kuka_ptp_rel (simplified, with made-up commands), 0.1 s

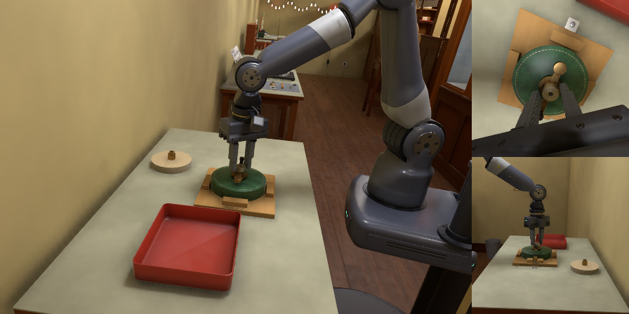R joints -22 30 91 0 58 62, 459 161 81, 1 0 -100, 65 76 1, 33. Torso joints 481. Base. Camera 277 889 440, 24 -88 -41, -95 -29 8

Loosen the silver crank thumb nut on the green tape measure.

PTP_REL {A1 0.06, A2 0.08, A3 -0.10, A4 0.11, A5 0.17, A6 11.81}
